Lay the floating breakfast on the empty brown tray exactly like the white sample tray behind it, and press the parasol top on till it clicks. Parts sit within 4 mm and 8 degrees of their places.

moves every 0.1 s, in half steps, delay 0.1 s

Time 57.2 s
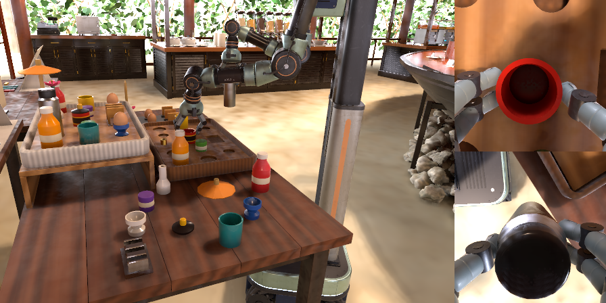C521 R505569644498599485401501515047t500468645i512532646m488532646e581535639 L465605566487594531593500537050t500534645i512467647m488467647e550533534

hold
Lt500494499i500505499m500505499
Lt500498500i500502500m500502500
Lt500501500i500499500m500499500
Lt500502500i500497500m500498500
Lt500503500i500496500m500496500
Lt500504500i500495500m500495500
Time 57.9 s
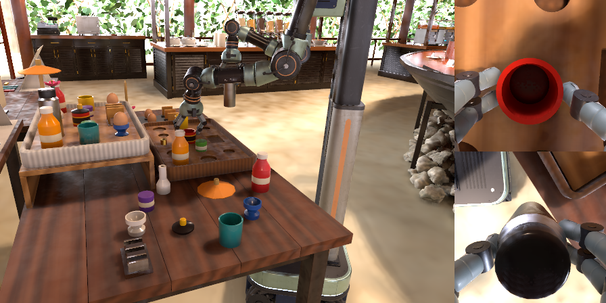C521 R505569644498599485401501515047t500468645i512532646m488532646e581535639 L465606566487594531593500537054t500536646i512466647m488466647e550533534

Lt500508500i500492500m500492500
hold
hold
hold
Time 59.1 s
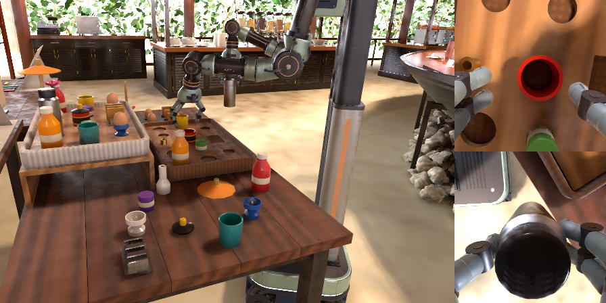C521 R505569644498599485401501515047t500468645i512532646m488532646e581535639 L463591562483595528587501549070t500544646i512457647m488457647e551533534

L476462465499462498500
L478466465496464499500
L478466465496464499500
L478468467499462498500
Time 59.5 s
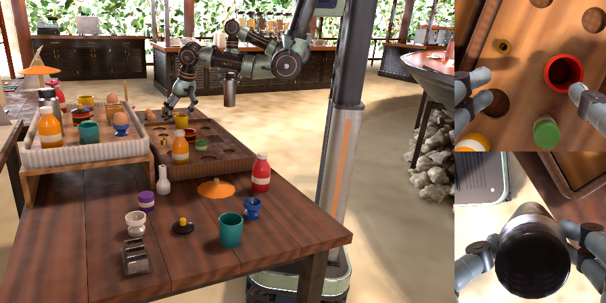C521 R505569643498599485401501515047t500468645i512532646m488532646e581535639 L458585555479595523573500568070t500544646i512457647m488457647e549533530

L476470465499462498500
L476474465499462498500
L476474465499464498500
L476474465499462498500
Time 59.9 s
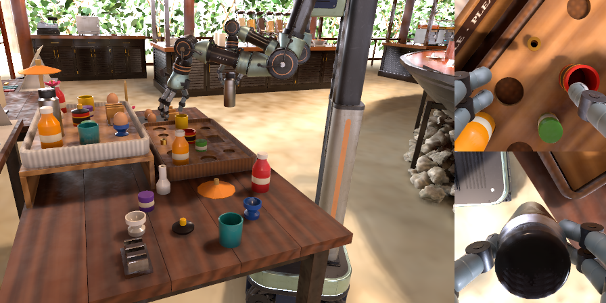C521 R505569644498599485401501515047t500468645i512532646m488532646e581535639 L453579548476596515553500585070t500544646i512457647m488457647e546532528

L478474465499462498500
L478476467499464498500
L478476467499466498500
L483482472499472498500
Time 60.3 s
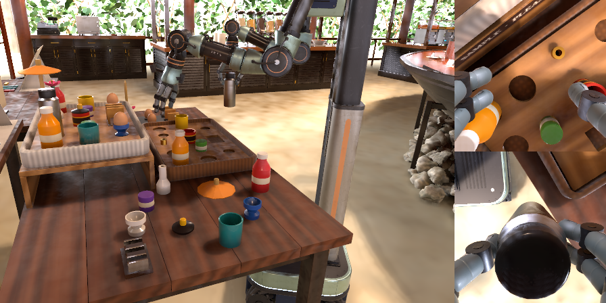C521 R505569644498599485401501515047t500468645i512532646m488532646e581535639 L447574540474596507526500597070t500544646i512457647m488457647e541531525

L489486480498478499500
L496492491
L501494496500496500500
hold
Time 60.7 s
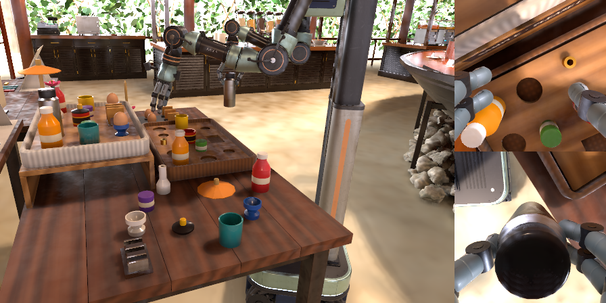C521 R505569643498599485401501515047t500468645i512532646m488532646e581535639 L445572537474597503513500599070t500544646i512457647m488457647e537530524

L502498501
B500501501
B504505508
B510514520
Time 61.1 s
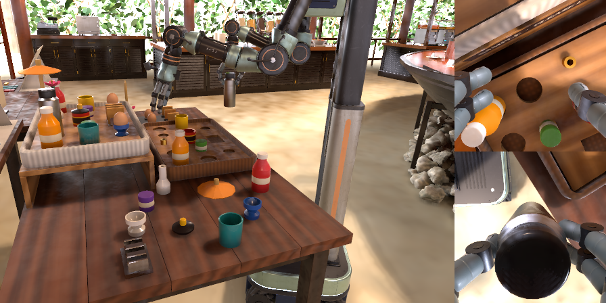C521 R505569643498599485401501515047t500468645i512532646m488532646e581535638 L445571536475597503513500599070t500544646i512457647m488457647e537530523

B518526536
B525537550
B530546562
B534553571
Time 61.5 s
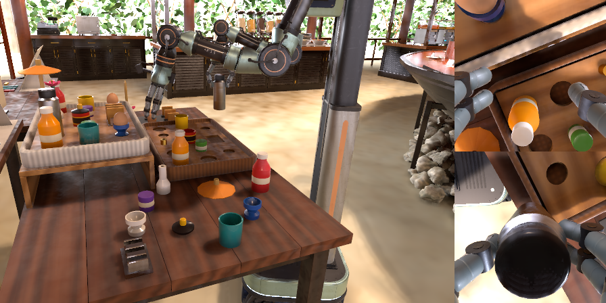C521 R490569624500599484400500504047t500468645i512532646m488532646e569535629 L442571511474597500502501600070t500544646i512457647m488457647e535530511

B535557576
B536558578
R510494503499500502500 B535557577
B533552571
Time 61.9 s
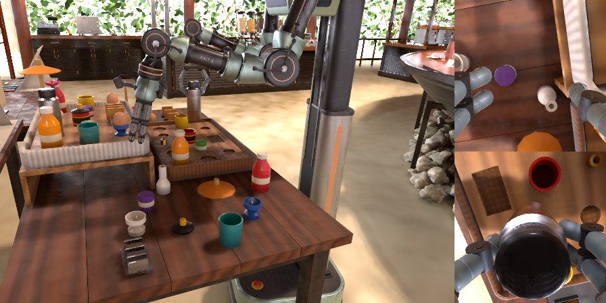C521 R467569579504599485402501482047t500468645i512532646m488532646e543535603 L444572458475597495480500598070t500544646i512457647m488457647e536530480

B529545563
B525538553
R502496507 B518528539
B511517524
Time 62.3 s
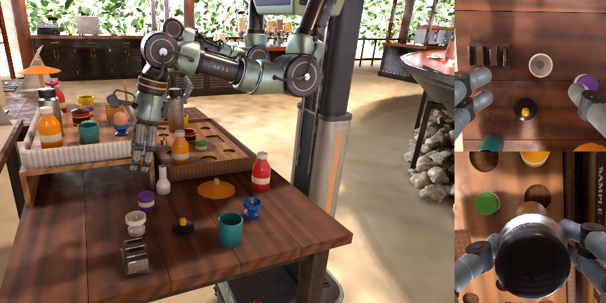C521 R456569540506599486406500466047t500468645i512532646m488532646e527535576 L454572418476597491464499593070t500544646i512457647m488457647e541530454

hold
hold
hold
hold
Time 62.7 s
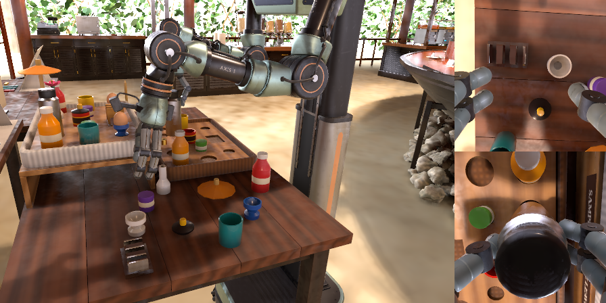C521 R456569535506599486407500463047t500468645i512532646m488532646e524535570 L457572412476597490461500592070t500544646i512457647m488457647e544530448

hold
hold
hold
hold
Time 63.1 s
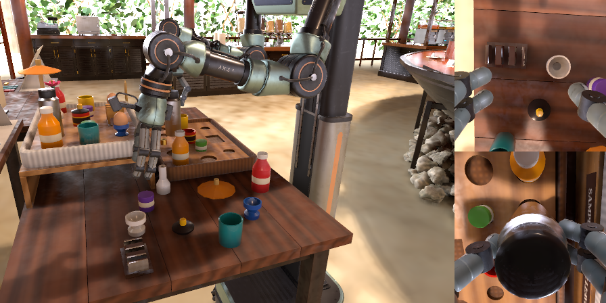C521 R455569535506599486407500463047t500468645i512532646m488532646e523535570 L457572412476597490461500592070t500544646i512457647m488457647e543530448

hold
hold
R501512502 L502514494t500502500i500498500m500498500
R502530501 L500534485t500510500i500490500m500490500
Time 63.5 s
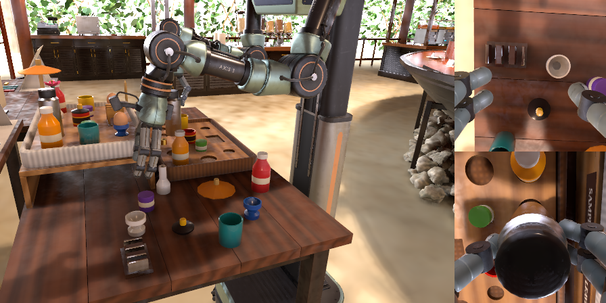C521 R455569536506599486407500463047t500468645i512532646m488532646e523535569 L457571413476597490461500592070t500544646i512457647m488457647e543530448

R505552504 L501560475t500513500i500487500m500487500
R505562504 L500574469
R505558505 L501586467
R503542503 L499588466
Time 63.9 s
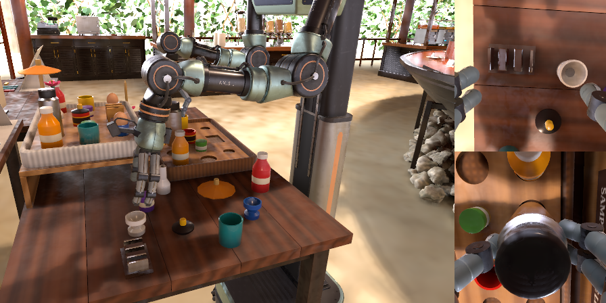C521 R456579536506599486407501463047t500468645i512532646m488532646e526535572 L456583408477597490461500592092t500555646i512446647m488446647e543529446

R503520503 L499588465
R502504501498500501500t500524493m500479494 L499584465
L499564473
L500544484
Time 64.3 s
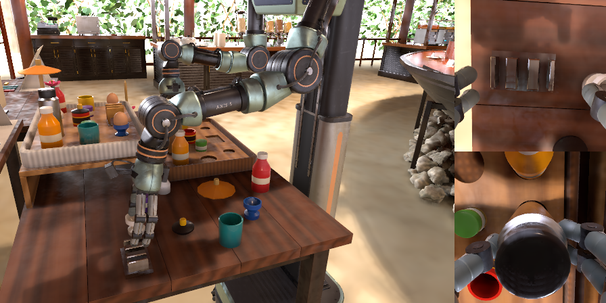C521 R456585536506599485407500463047t500468645i512532646m488532646e527535573 L456603400477597490461500592096t500557646i512445647m488445647e539526442

L502520492
L502506499
L502498501499500502500
hold
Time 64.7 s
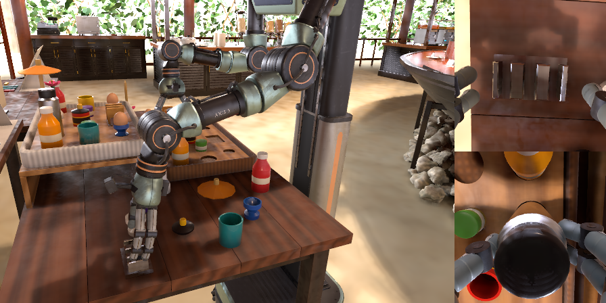C521 R456585536506599485407500463047t500468645i512532646m488532646e527535573 L456608398477597490461500592096t500557646i512445647m488445647e536524440

hold
hold
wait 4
L501514502
L499530502498502499500
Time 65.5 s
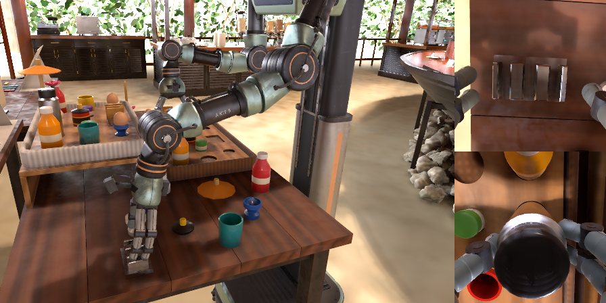C521 R456585536506599485407500463047t500468645i512532646m488532646e527535573 L456607398476597490461500592096t500557646i512445647m488445647e536525440

R502496501 L499538502
L500534500
L502520501
hold
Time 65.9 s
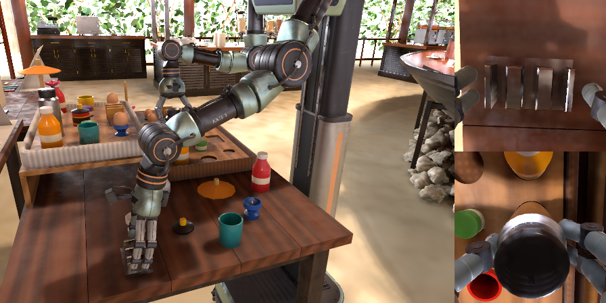C521 R456585536506599485407500463047t500468645i512532646m488532646e527535573 L455615398476597490462501593096t500557646i512445647m488445647e531522439

hold
hold
Lt500494500i500503500m500504500
R502500501 Lt500486500i500511500m500511500
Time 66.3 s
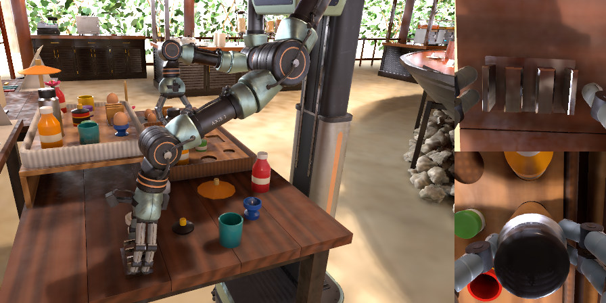C521 R456585536506599485407500463047t500468645i512532646m488532646e527535573 L455616398476597490462501593096t500557646i512445647m488445647e531522439

R502504501502502501500 Li500511500m500511500
R502506501 Lt500492500i500511500m500511500
R501506502 Lt500507500i500499500m500500499
R501506502 Lt500503500i500502500m500502500
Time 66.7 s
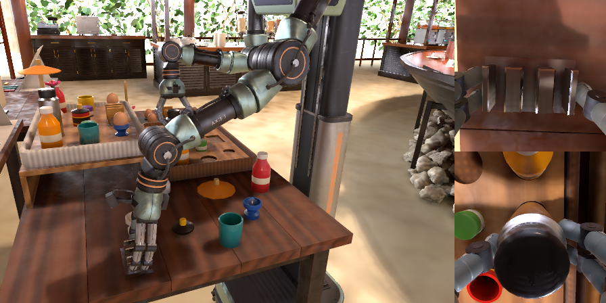C521 R456586536506599486407500464047t500468645i512532646m488532646e527535572 L455616398476597490462501593078t500547646i512452647m488452647e531522439

R501508502 Lt500497500i500503500m500503500
R501508502 Lt500493500i500506500m500506500
R501506502
Lt500492500i500509500m500509500
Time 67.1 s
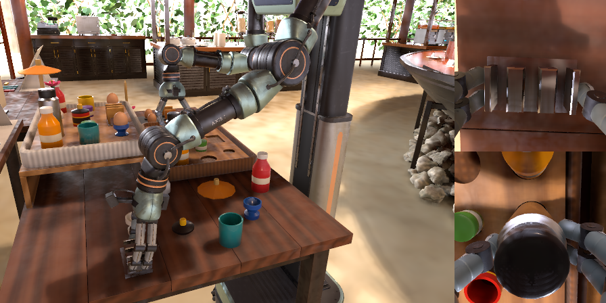C521 R456589536505599486407500464047t500468645i512532646m488532646e527535573 L455616398476597490462501593078t500549646i512454647m488454647e531522439

R502498501 Lm500509500
Lt500491500
Li500508499
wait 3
L501498502
hold
hold
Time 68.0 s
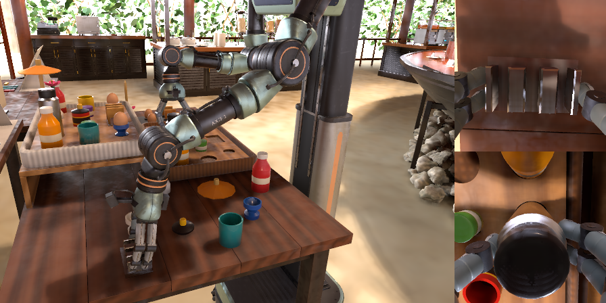C521 R456589536505599486407500464047t500468645i512532646m488532646e527535573 L455616398476597490462500593077t500549646i512455647m488456647e531522439

R502498501t500519495i500485497m500485496 L503478503
Rt500506499i500495499m500495499 L511458505
Rt500499500i500501500m500501500 L529440508
Rt500498500i500502500m500502500 L546434513
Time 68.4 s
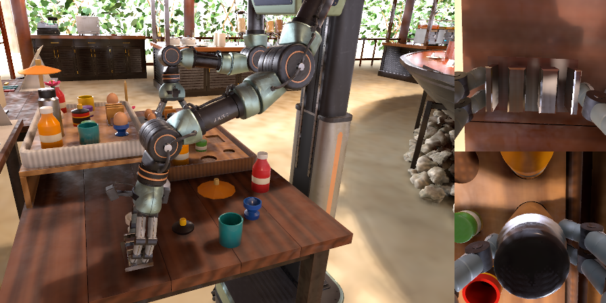C521 R456589536506599486407500464048t500467645i512532646m488532646e527535573 L456612399476597490462501593077t500549646i512455647m488456647e534524440

Rt500497500i500503500m500503500 L562432517
Rt500497500i500504500m500504500 L573430520
R501488502t500490500i500509500m500510500 L584436525502502501500
R501472502t500492500m500508500 L589440524
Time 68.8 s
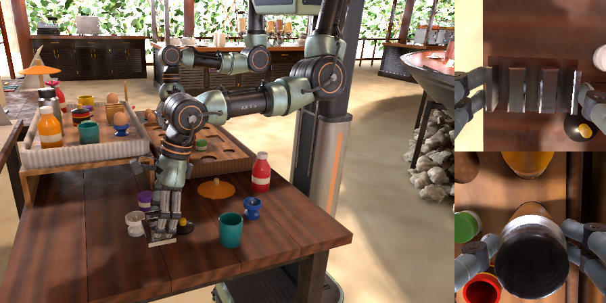C521 R456589536505599486407500464056t500463645i512536646m488536646e527535573 L469598402476596489462501593077t500549646i512455647m488456647e552530442

R501448502 L589452524
R502426501i500502500 L582464524
R495418503 L563484519
R488428505502502501500 L538504512
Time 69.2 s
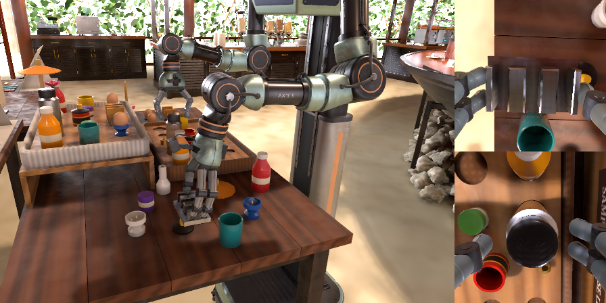C521 R456578536505599485407499464069t500456645i512543646m488543646e527535572 L487589407476596490463500593077t500549646i512456647m488456647e573530441

R468450512506506502500 L515512504
R442470522510510503500
R421486530514512504500
R412502532515514504500 L501496502
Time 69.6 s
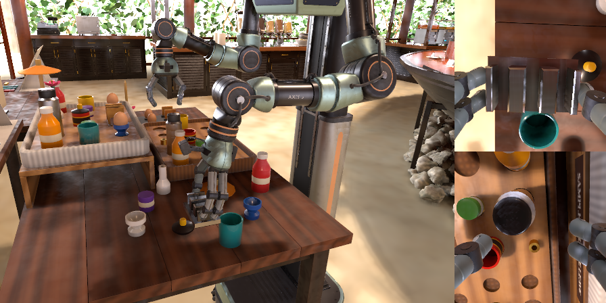C521 R447568539503599490405500468070t500456645i512543646m488543646e518535572 L490591408476597490463500593077t500549646i512456647m488456647e579530441

R422510528514514504500
R440510523511510505500
R465506513507506504500
R486502507
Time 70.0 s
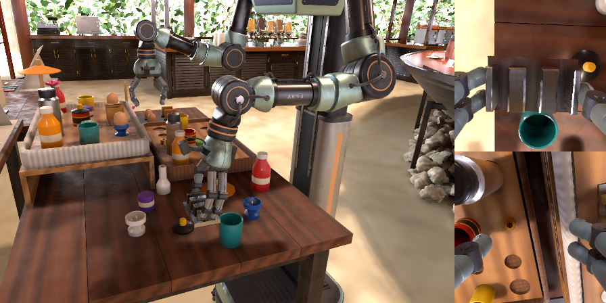C521 R432570544500600499403500476070t500456645i512543646m488543646e504533573 L490591408476597490463500593077t500549646i512456647m488456647e579530441

hold
hold
hold
B499499500
B497494500
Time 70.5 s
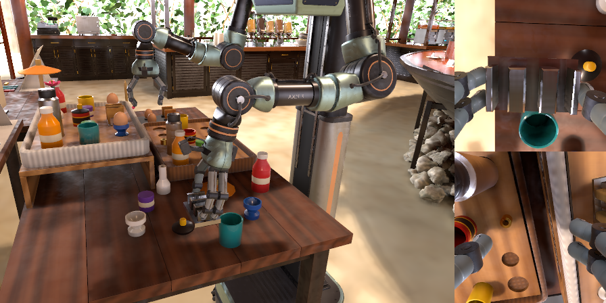C521 R431571544500600500403500477070t500456645i512543646m488543646e503533573 L490591408476597490463500593077t500549646i512456647m488456647e579530441

B494487500
B490478500
B487471500
B483464501
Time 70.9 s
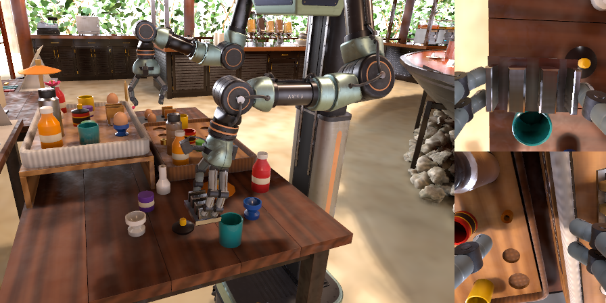C521 R432571548500600500403500477070t500456645i512543646m488543646e503533578 L490592412476597491463500593077t500549646i512455647m488456647e579530446

B481458501
B478454500
B476448500
B474444501
